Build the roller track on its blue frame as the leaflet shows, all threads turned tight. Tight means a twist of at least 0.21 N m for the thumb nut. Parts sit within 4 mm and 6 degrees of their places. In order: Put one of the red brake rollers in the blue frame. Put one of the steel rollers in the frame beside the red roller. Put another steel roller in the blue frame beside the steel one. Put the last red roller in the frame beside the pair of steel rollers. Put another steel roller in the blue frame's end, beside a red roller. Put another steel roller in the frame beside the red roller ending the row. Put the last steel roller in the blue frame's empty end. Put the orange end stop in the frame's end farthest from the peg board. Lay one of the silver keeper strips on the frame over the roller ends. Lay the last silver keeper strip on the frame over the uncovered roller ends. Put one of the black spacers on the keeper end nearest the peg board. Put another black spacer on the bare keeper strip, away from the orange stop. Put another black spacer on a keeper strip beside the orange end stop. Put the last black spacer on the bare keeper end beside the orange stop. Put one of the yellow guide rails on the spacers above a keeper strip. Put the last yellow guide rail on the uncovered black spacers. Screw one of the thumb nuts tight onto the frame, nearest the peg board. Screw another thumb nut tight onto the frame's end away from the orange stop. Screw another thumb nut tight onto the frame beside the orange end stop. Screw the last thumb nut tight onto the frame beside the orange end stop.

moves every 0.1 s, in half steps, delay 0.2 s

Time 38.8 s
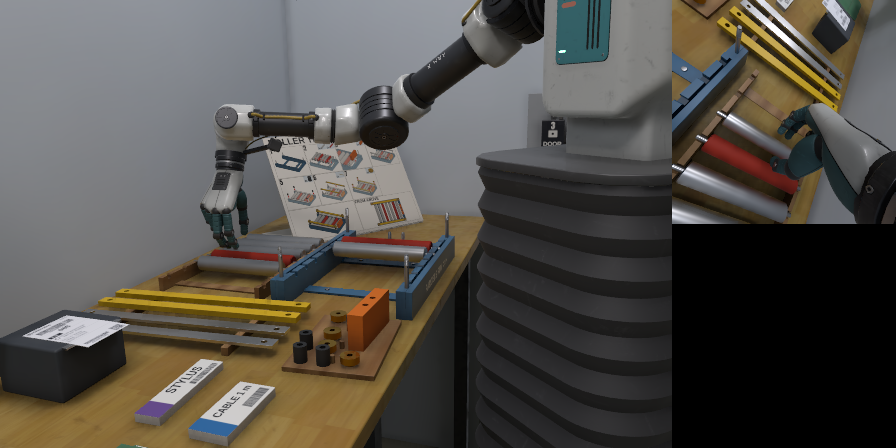C514 R445575545512595527463530412038t515521624i523573626m506573626r490540566l478539560e523516536

R502536499
R502544499
R503546497
R503542497
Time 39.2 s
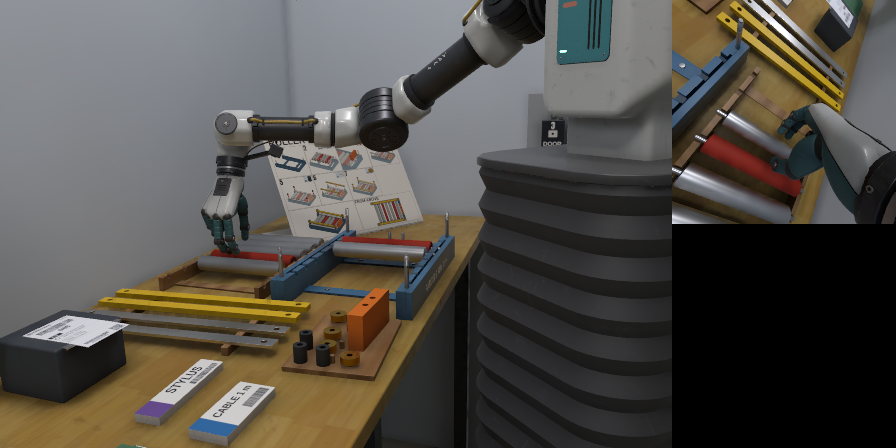C514 R445581546512595527463530412038t515521624i523573626m506573626r490540566l478539560e521518532

R503532497
R503518497
hold
R504498499
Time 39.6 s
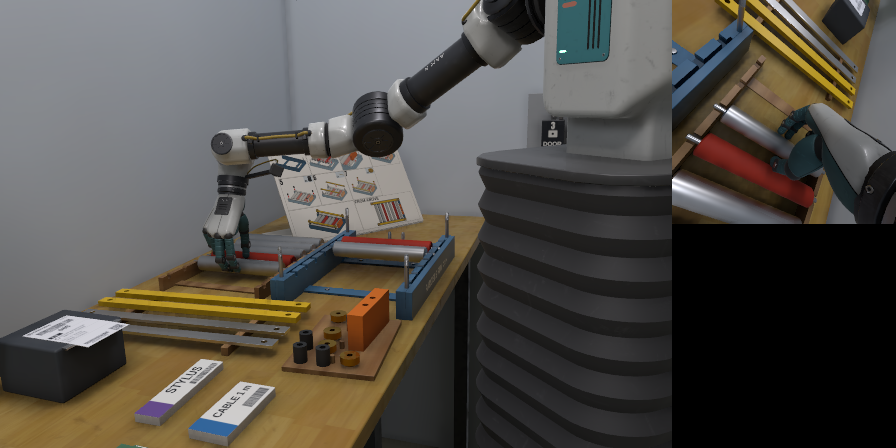C514 R445589545512595527463530412038t515521624i523573626m506573626r490540566l478539560e518519528

hold
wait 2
Rt500511500i500494500m500494500
hold
Rt500504500i500494500m500494500
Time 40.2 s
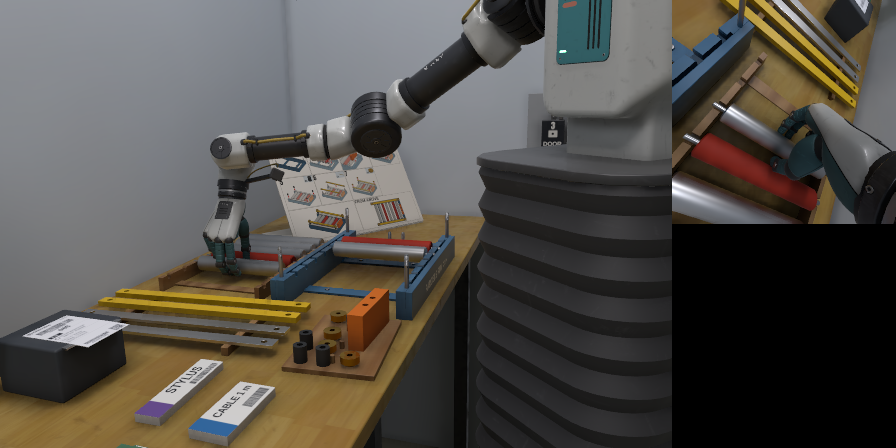C514 R445590545512595527463530412038t515521624i523573626m506573626r490540566l478539560e518519527

Rt501506498i500495499m500496498
Rt502522493i499488496m500489495r500500497l501501498
Rt504536485i498482494m499482492
Rt504539482i497480493m499481491r500500497l501501497
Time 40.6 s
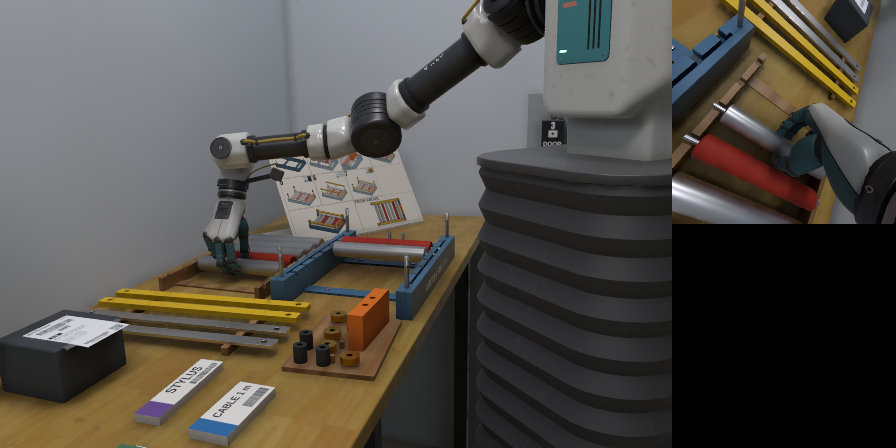C514 R445590545512595527463530412028t515526624i524569626m506569626r490540566l478539560e518519527

R504492499i497479493m499480492r500500497
R503480497498500501500r500500497l501500498
R503462497r500500497l500500498
R504440499t505537483r500500497l500500498
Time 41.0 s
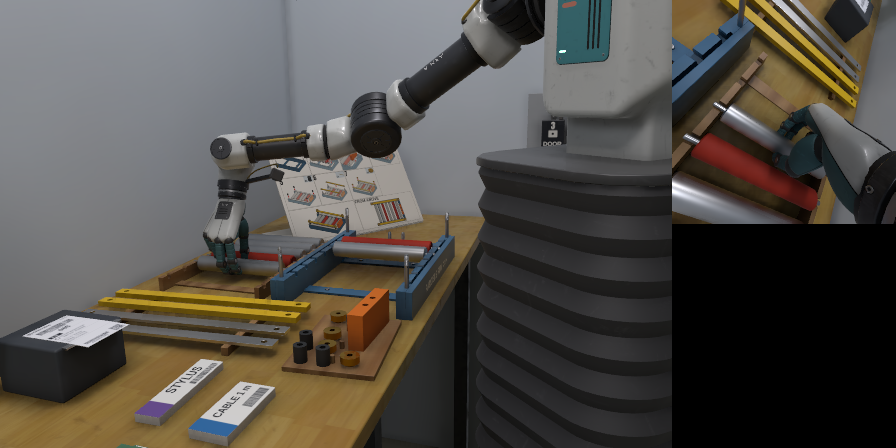C514 R445590546512595527463530412025t515528624i523568625m506568625r490540563l479540557e518519527

R507418499
R516418500500494500500t504535484i498480493m500481491r500501497l500501498
R534444500500484500500
R538472499500482500500t504534485m500482492l500501498
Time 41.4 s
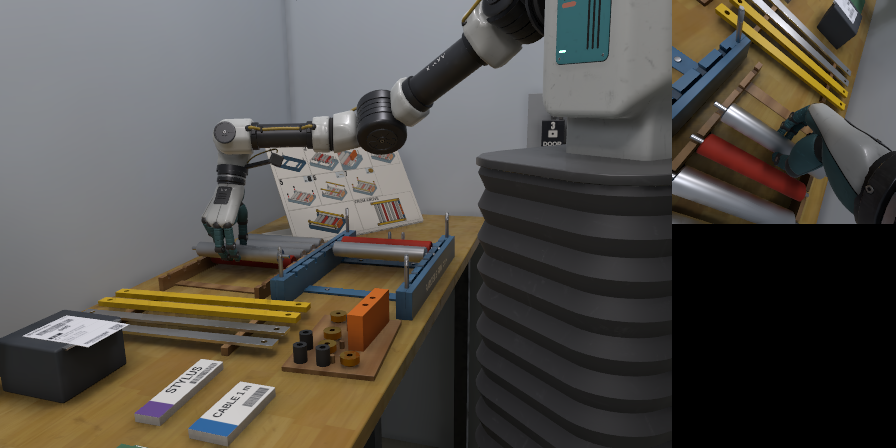C514 R445580545511596527463529412025t515528624i523568625m505568625r490540559l479540554e522517534

R524488498i498481494r500501498l500501498
Rt504535485
R503496497r500501499
Rr499502500
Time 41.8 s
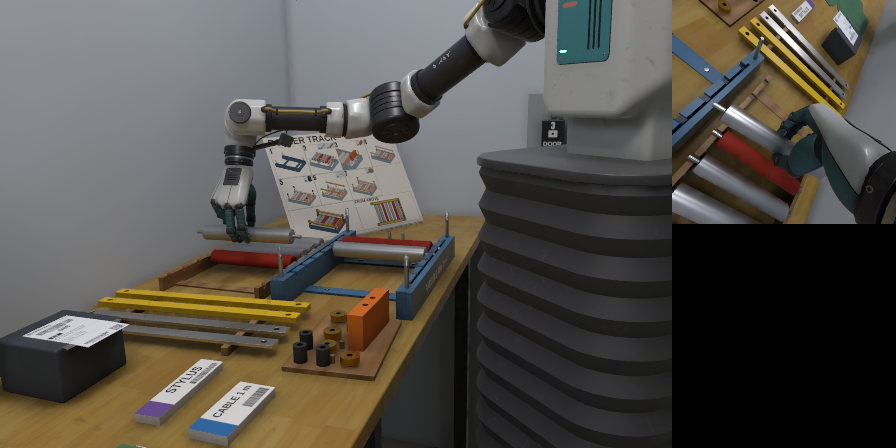C514 R450573546508596528471529409025t515528624i523568625m506568625r490541557l478541552e528514543

hold
hold
B496504499
B488512497
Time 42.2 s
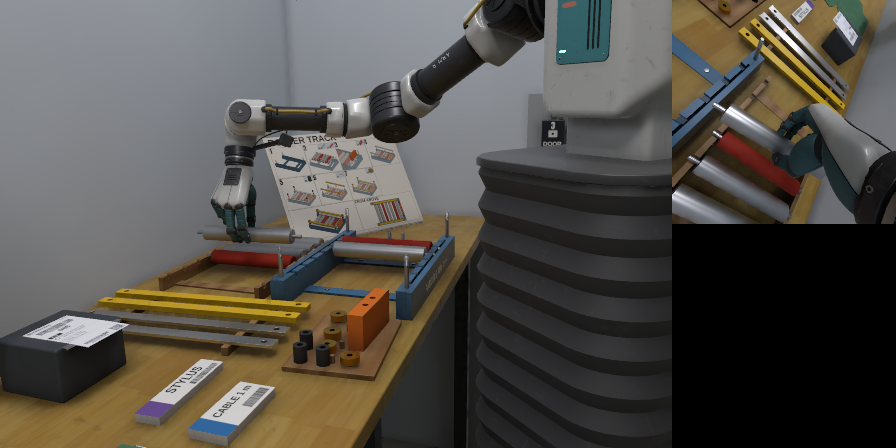C514 R450573545508596528471529409025t515528624i524568625m506568625r490543556l478542551e529514543

B478521494
B470528491
B464535489
B459540488
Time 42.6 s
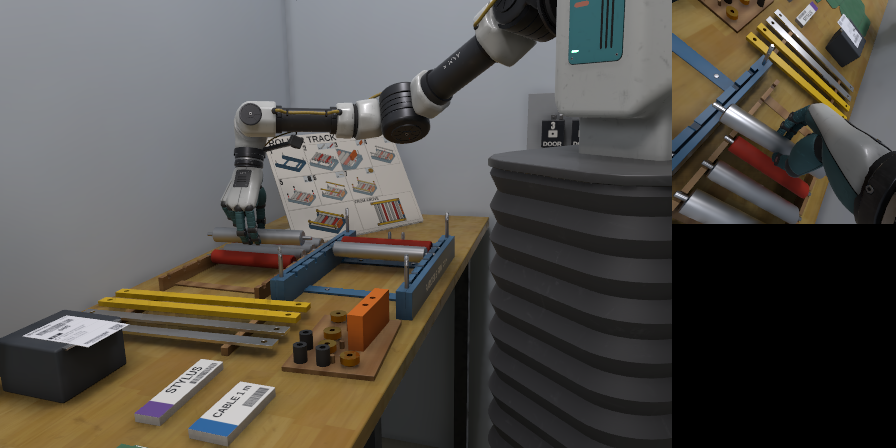C514 R461574544509596528470529409025t515528624i524568625m506568625r489543556l478542551e541513541

B457542488
B455543488
B457542488
B460539488
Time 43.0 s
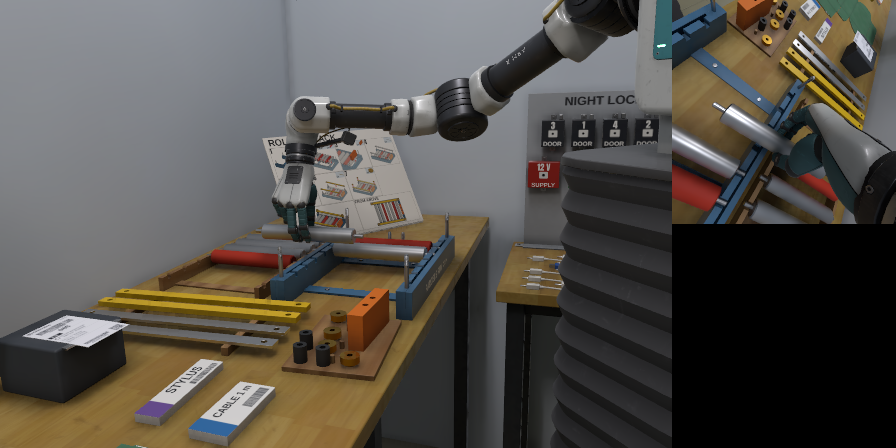C514 R485573540510596528467529410025t515528624i524568625m506568625r489543556l478542551e560514535

B466534489
B471528491
B479520494
B488511497
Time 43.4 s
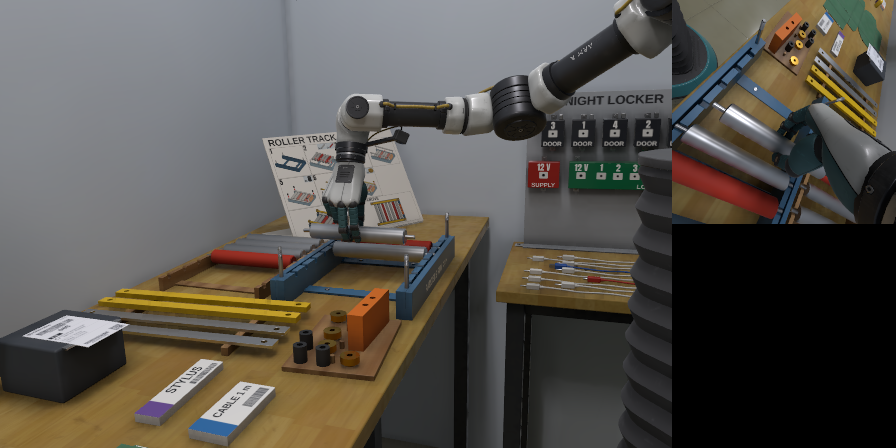C514 R509573535510596527464529411025t515528624i524568625m506568625r489543556l478542551e584514527

hold
hold
R496498498
hold
